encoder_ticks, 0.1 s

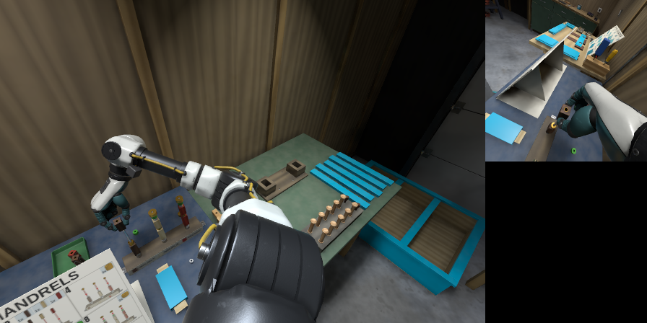R joints 17 52 95 88 -91 -34, 426 -377 1018, -20 17 -97, 65 76 0, 5, tips 17 33 124, 16 62 125, 7 45 63, -10 43 56, -22 42 50. Torso joints 446. Base. Head -79 40. Camera 9 -90 1559, 15 -75 -64, -98 -20 0
2246,2635,3125,3047,1016,1660,5,17,33,124,16,62,125,7,45,63,-10,43,56,-22,42,50,446,0,0,2048,1155,2500

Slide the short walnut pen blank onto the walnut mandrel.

2243,2640,3125,3053,1019,1658,0,18,49,119,18,47,120,7,45,63,-10,44,55,-22,42,50,446,0,0,2048,1156,2500
